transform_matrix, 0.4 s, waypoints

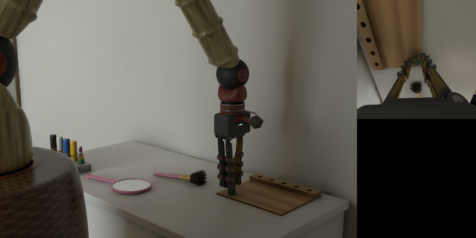R 651 -57 49, 1 -1 -100, -100 0 -1, 28. Base. Camera -308 -874 477, 67 71 -21, 73 -69 -1
matrix: 0.001 -1.000 0.011 0.651 -1.000 -0.001 -0.006 -0.057 0.006 -0.011 -1.000 0.049; gripper: 0.028
base: 0.000 0.000 0.000

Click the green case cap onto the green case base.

matrix: 0.001 -1.000 0.012 0.651 -1.000 -0.001 -0.006 -0.057 0.006 -0.012 -1.000 0.049; gripper: 0.000
